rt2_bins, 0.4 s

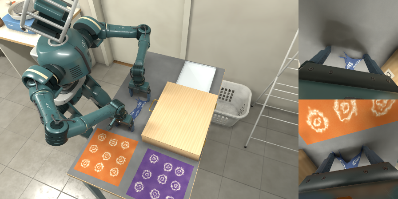R 406 -141 13, 0 8 -100, -100 0 0, 91. L 403 82 13, 1 -7 -100, 100 2 1, 102. Base. Camera 827 -661 1091, -27 55 -79, 92 38 -5

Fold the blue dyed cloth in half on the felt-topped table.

0 128 126 131 128 129 128 47 129 131 130 128 128 128 21 128 128 128
